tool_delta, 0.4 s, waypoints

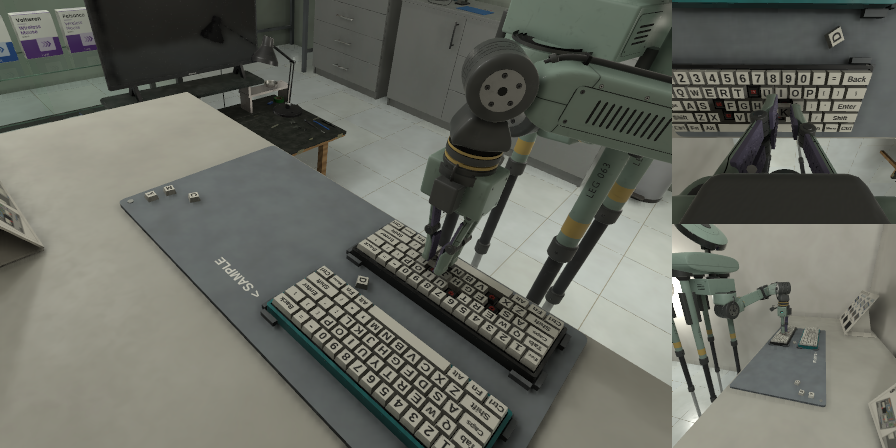R 178 375 418, 0 100 0, -71 0 70, 15. Camera 440, 5 62 78, 100 -8 0

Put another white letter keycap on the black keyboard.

R501500511500500500498
